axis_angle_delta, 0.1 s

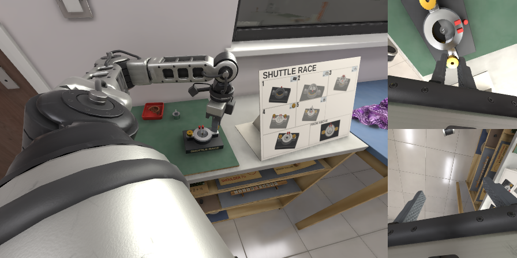R 318 -125 372, 0 0 -100, 0 100 0, 110. L 369 330 87, 0 1 -100, 87 50 0, 21. Base. Head 55 45. Camera 87 67 445, 41 58 -70, 82 -57 0

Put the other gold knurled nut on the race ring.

right position: 0.0 0.0 0.0
left position: -0.1 0.1 -0.2; gripper: 0.0
base: 0.0 0.0 0.0
